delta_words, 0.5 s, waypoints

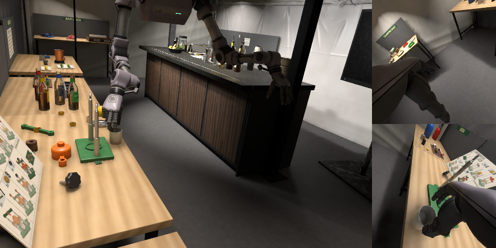R -268 463 1132, 0 100 0, -6 0 -100, 67, tips 15 6 125, 24 88 126, 5 88 125, -11 40 66, -27 38 60. L 508 316 1360, 0 100 0, -45 0 89, 96, tips 15 12 123, 26 -105 124, 5 -106 125, -16 -106 122, -40 -102 103. Base. Camera 548, 4 35 94, 99 -11 0

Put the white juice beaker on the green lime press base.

R down 39 away 1 tipaway 0 open 1t500500500i500500500m500500500r500500500l500500500 L right 0 B500500500
